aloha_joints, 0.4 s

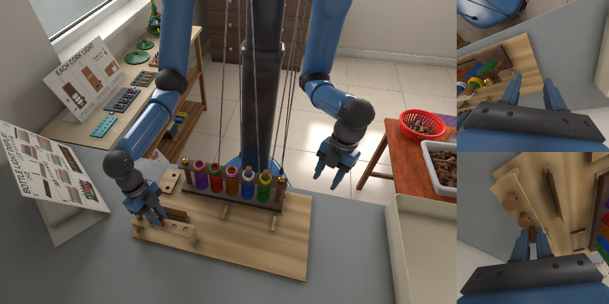R joints 3 24 65 19 -86 -80, 597 -172 111, 9 33 -94, -97 25 0, 18. L joints 19 -7 123 9 -107 -44, 398 289 197, 18 -9 -98, 48 88 0, 46. Torso joints 774. Base. Camera 936 157 855, -65 -20 -74, -26 96 -3
[0.329, -0.131, 2.144, 0.156, -1.866, -0.772, 0.49, 0.059, 0.419, 1.141, 0.339, -1.493, -1.388, 0.19, 0.774, 0.000, 0.000, 0.000]

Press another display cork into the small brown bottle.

[0.329, -0.130, 2.143, 0.156, -1.866, -0.771, 0.49, 0.058, 0.408, 1.358, 0.341, -1.689, -1.318, 0.00, 0.774, 0.000, 0.000, 0.000]
